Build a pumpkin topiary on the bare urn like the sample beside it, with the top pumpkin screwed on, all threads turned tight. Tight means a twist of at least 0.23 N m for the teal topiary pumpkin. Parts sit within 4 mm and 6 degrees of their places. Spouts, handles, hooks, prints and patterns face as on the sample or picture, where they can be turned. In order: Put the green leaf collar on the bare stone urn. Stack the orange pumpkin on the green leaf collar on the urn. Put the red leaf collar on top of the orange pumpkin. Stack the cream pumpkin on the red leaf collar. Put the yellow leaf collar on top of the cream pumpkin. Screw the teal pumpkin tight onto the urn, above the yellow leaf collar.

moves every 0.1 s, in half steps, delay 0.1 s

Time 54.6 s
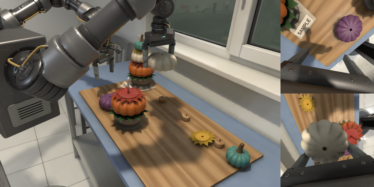C528 R520575456500600500414500449108e512497394 L456612510500600500450500414110e402515528

hold
hold
R480500496
R456502494
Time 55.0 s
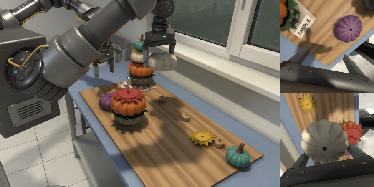C528 R520576456500600500414500449108e512497394 L456612510500600500450500414110e402515528

R429504490
R409504486
R395504483e491488493
R393506480e488486501
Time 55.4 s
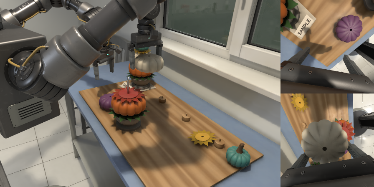C528 R504577454501600501414501449108e512496392 L456612510500600500450500414110e402515528

R407510484e489490507
R429514488e493496511
R460520494
R484524499
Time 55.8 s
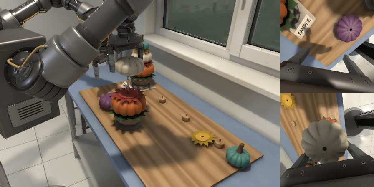C528 R487579451501600500414501449108e510494393 L456612510500600500450500414110e402515528

R498524500
R500522500
R500522500
R498520500
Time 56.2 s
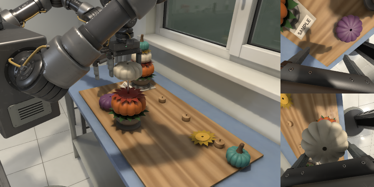C528 R487584451500600500414500449108e512497395 L456612510500600500450500414110e402515528

R500512500
R500504500
hold
hold
R500506500
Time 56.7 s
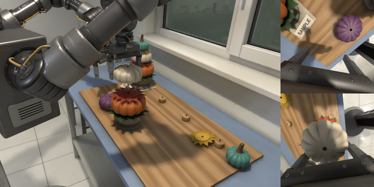C528 R487586451500600500414500449108e513498396 L456612510500600500450500414110e402515528

R500518500
R500534500
R498546500
R498548500
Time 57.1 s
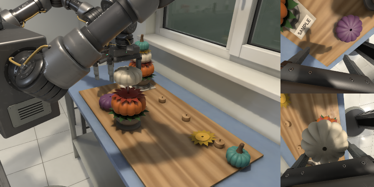C528 R487590451500600500414500449108e514500398 L456612510500600500450500414110e402515528

R498546498e512524519
R498538500e509518515
R498526500
hold
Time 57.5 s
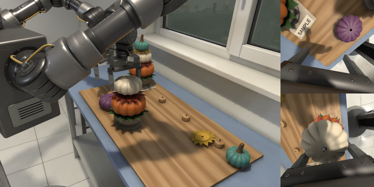C528 R487600451500600500414500449108e516505402 L456612510500600500450500414110e402515528

R498502500
hold
hold
R498500500500500500510
hold
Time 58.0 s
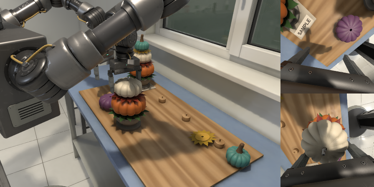C528 R487601451500600500414500449108e517507402 L456612510500600500450500414110e402515528

hold
hold
hold
hold
hold
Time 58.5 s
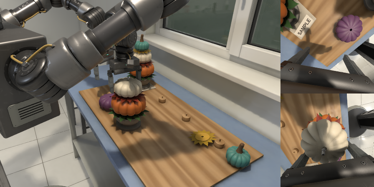C528 R486601451500600500414500449110e517507402 L456612510500600500450500414110e402515528

R493484509
R490466519500498500500
R497436516500492500500
R514416501498482500500
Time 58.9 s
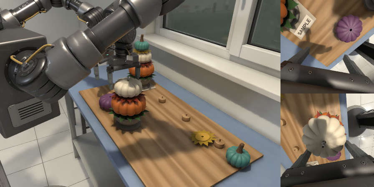C528 R485597453500600500415500448110e515505403 L456612510500600500450500414110e402515528

R548412474498458502500e488456433
R583424449495434506483e496466413
R604438435493420505500
R613450430492412503468e490478429
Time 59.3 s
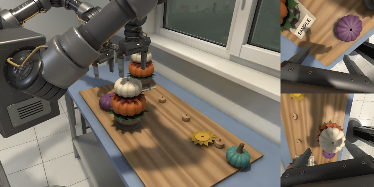C528 R497580447498600498437497422109e513497391 L456612509500600500450500414110e402515528

R617466428492408501500e487480445
R621484426490406499476e492488457
R621508424490408499500e503502468
R621534426490410497484e512514473
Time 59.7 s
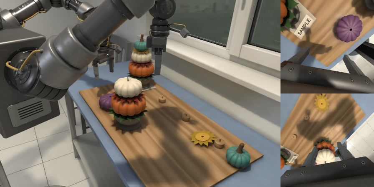C528 R521574432500600491497491400063e512493378 L456612510500600500450500414110e402515528

R608566435492422495500
R593592446492432495491
R574614456494444495500
R563626463497452494500e552580484
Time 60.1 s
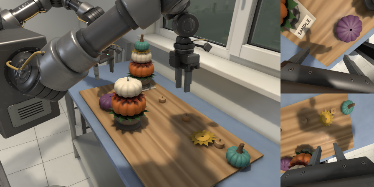C528 R542588419506599488547486413040e516499372 L456612509500600500450500414110e402515528

R557630469497458494500e558604477
R553628471496460496500e554612475
R549620472498464496500e542606476
R542608474498468496500e530592477
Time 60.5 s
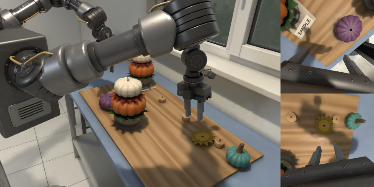C528 R553614413512599488571483431040e527518368 L456612509500600500450500414110e402515528

R532580481498476496500e520570482
R521552488500484496500
R510526495
hold
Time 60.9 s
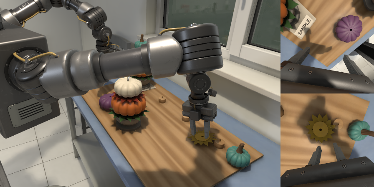C528 R559629409516598490580481443040e532533365 L456612509500600500450500414110e402515528

hold
hold
R500500502500498500500
R500502502
R496512502e504518498
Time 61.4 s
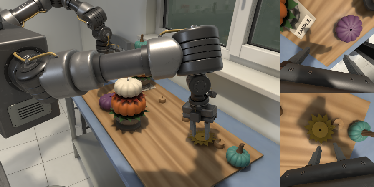C528 R559629409516598490580481444040e532534364 L456612510500600500450500414110e402515528

R494524501502500500500e507532495
R492542499
R494550499504500500500
R496544500e505536492
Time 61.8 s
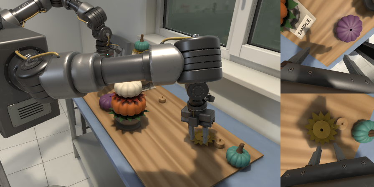C528 R558634409516598491580482443040e533539364 L456612509500600500450500414110e402515528

R500530500e503530490
R500514498
R500504500
R500504500500500500497
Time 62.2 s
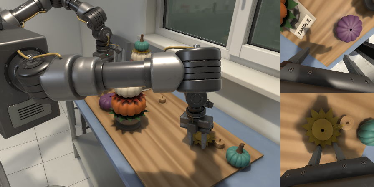C528 R558640409516598492581483443040e534544363 L456612509500600500450500414110e402515528

hold
hold
R502504498500500500497
hold
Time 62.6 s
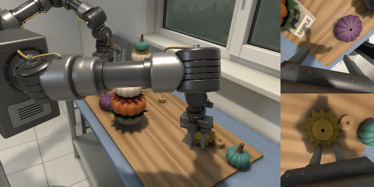C528 R558641410515599493581483443034e534544363 L456612510500600500450500414110e402515528

R502502498500500500497
hold
R500502498500500500497
hold
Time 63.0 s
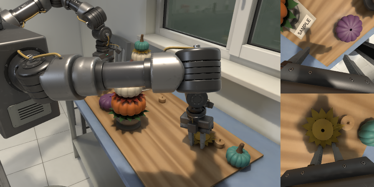C528 R558641409515599493581484443031e534544363 L456612510500600500450500414110e402515528

hold
R500502500498500498500
hold
hold
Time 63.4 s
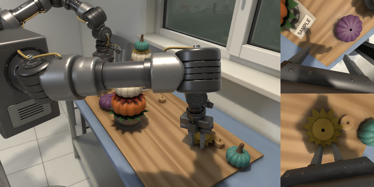C528 R558641409515599492581483443030e534544363 L456612509500600500450500414110e402515528

R500498500
R500490500
R500480500
R498468500
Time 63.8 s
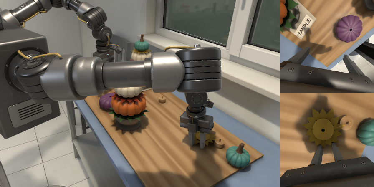C528 R558640409516598492581483443030e534544363 L456612510500600500450500414110e402515528

R490444503
R477422506502502502500
R451412512502508504500e491456491
R426414518501512506500e488442501
